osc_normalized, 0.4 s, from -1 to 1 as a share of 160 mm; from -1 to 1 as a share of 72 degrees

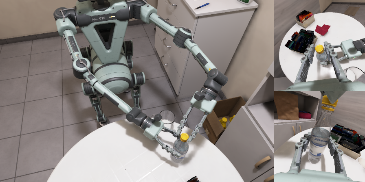R 863 199 832, 74 65 -17, 66 -75 0, 56. L 858 203 949, 53 -63 -57, -77 -64 0, 35. Camera 1163 -56 1659, -61 14 -78, 23 97 -1

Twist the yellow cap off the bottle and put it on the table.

[-0.003, 0.000, -0.004, 0.000, 0.000, 0.000, 0.08, -0.004, 0.002, 0.000, -0.001, -0.001, -0.002, 1.00]
